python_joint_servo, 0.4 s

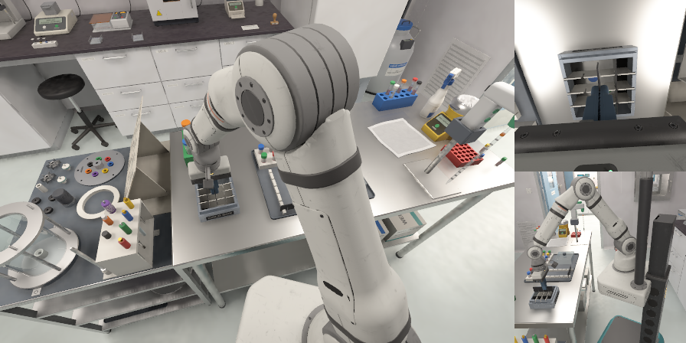R joints -51 30 109 1 41 23, 374 392 94, -1 0 -100, -47 88 1, 1. Torso joints 554. Base. Head 13 51. Camera -2 167 700, 61 14 -78, 22 -97 0
arm.servo_j([-0.891, 0.520, 1.907, 0.012, 0.716, 0.396])
arm.gripper.move(0.001)
torso.move(0.554)
base.move(0.000, 0.000, 0.000)
head.move(0.227, 0.890)

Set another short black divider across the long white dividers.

arm.servo_j([-0.891, 0.563, 1.916, 0.013, 0.665, 0.396])
arm.gripper.move(0.000)
